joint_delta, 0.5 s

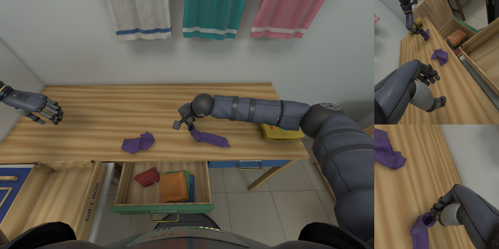R joints 69 25 -91 99 41 -64 42, 530 -8 905, 3 -17 -98, 78 62 -9, 0, tips 14 44 124, 21 51 126, 3 50 126, -13 47 122, -28 49 109. L joints 59 66 -53 50 111 -100 -106, 478 535 988, 0 0 -100, -1 100 0, 40, tips 15 -19 124, 21 -74 125, 4 -74 125, -12 -75 122, -27 -77 109. Torso joints 762. Base. Head 0 54. Camera 123 0 1463, 58 0 -81, 0 -100 0

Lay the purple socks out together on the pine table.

R479402476406475475503500t505528485i498482492m501491495r500501500l500500500 L500500500500500500500501t500500500i500500500m500500500r500500500l500500500
